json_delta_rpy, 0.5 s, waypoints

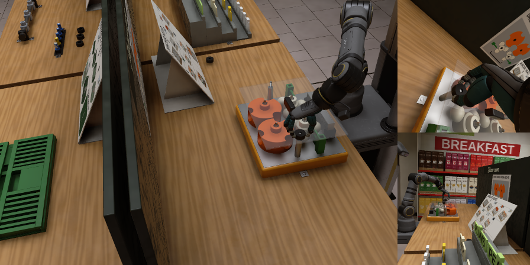R 371 309 141, 0 0 -100, 95 -31 0, 27, tips 12 17 105, 18 55 106, 3 58 105. Base. Camera 757 1114 949, -9 -74 -67, -98 19 -8

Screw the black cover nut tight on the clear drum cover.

{"arm": {"position": {"x": 0.2, "y": 1.1, "z": -0.1}, "rotation": {"roll": 0.0, "pitch": 0.2, "yaw": -21.5}, "grip": 0.09, "thumb": {"thumb_x": 3.5, "thumb_y": 35.3, "thumb_z": -13.6}, "index": {"index_x": -1.5, "index_y": -22.5, "index_z": -10.0}, "middle": {"middle_x": 0.9, "middle_y": -13.0, "middle_z": -4.2}}, "base": {"forward": 0.0, "left": -0.2, "turn_left": 0.0}}
